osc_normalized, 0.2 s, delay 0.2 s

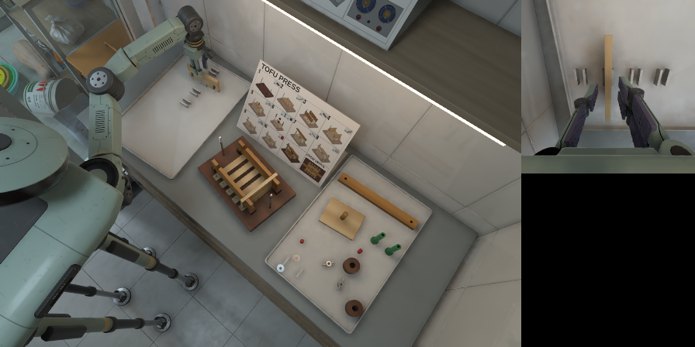R 840 84 100, 0 -1 -100, -100 9 0, 34. Base. Camera 138 -581 1212, 34 19 -92, 49 -87 1

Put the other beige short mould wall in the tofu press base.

[0.001, -0.001, -0.069, 0.000, 0.000, 0.000, 0.44, 0.000, 0.000, 0.000]
